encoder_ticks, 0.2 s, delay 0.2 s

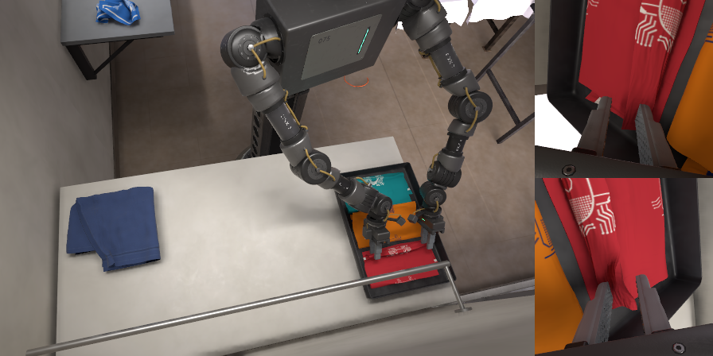R joints 48 -10 -89 38 -10 -57 17, 641 14 843, 66 -16 -73, 71 -18 68, 26. L joints 62 22 -118 58 -4 -21 18, 691 214 843, 66 -16 -73, -71 18 -68, 26. Torso joints 919. Base. Camera 670 -529 2089, -34 23 -91, 43 90 7
2590,1930,1032,2478,1939,1396,2239,26,2755,2296,703,2706,2004,1807,2252,26,919,0,0,2048

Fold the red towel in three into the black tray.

2590,1971,1046,2600,1919,1314,2250,26,2778,2338,705,2802,1996,1758,2248,26,919,0,0,2048
